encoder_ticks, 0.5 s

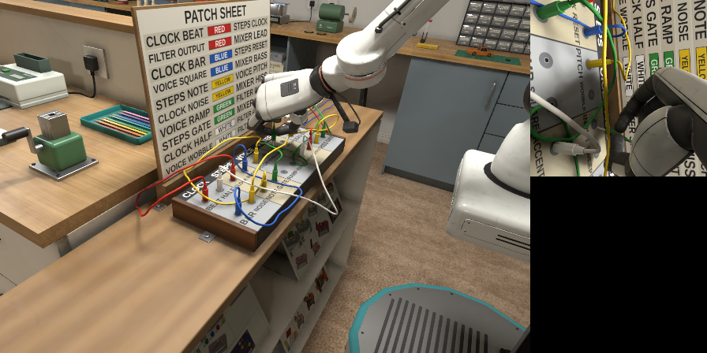R joints -23 11 132 -124 28 77, 610 111 67, 36 -51 -78, 82 57 1, 0, tips 25 52 155, 26 77 157, 9 64 90, -14 61 80, -31 59 73. Torso joints 459. Base. Camera 245 830 421, 40 -76 -51, -87 -50 6
1788,2178,3545,637,2362,2927,0,25,52,155,26,77,157,9,64,90,-14,61,80,-31,59,73,459,0,0,2048

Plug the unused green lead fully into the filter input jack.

1780,2175,3550,642,2368,2925,0,26,56,153,26,73,155,9,64,90,-14,61,80,-31,59,73,459,0,0,2048
